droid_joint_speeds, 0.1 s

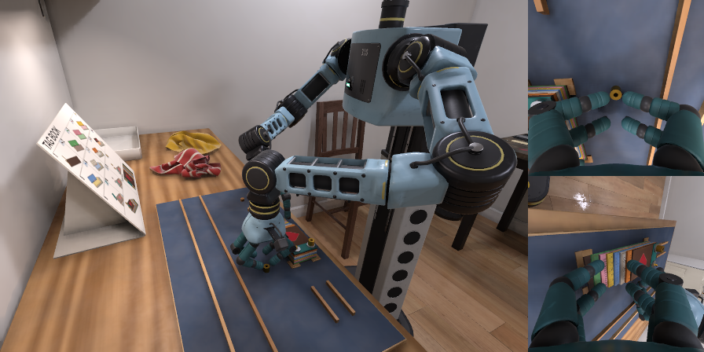R joints 45 -3 -71 69 -105 61 125, 364 218 44, -24 65 -72, -25 67 70, 28, tips 19 -23 131, 19 22 131, -19 22 131, -19 -23 131. L joints 17 62 -35 105 -120 83 47, 410 347 11, 0 0 -100, 95 30 0, 13, tips 19 15 109, 19 -15 109, -19 -14 109, -19 15 109. Torso joints 723. Base. Camera 454 801 440, -8 -90 -43, -100 8 2

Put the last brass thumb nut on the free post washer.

[0.00, 0.00, 0.00, 0.00, 0.00, 0.00, 0.00, 0.73, 0.000, 0.000, 0.000, 0.000, 0.000, 0.000, 0.000, 0.000, 0.000, 0.000, 0.000, 0.000, -0.02, 0.02, 0.00, 0.01, 0.01, -0.02, 0.00, 0.88, 0.000, 0.000, 0.000, 0.000, 0.000, 0.000, 0.000, 0.000, 0.000, 0.000, 0.000, 0.000, 0.000, 0.000, 0.000, 0.00]
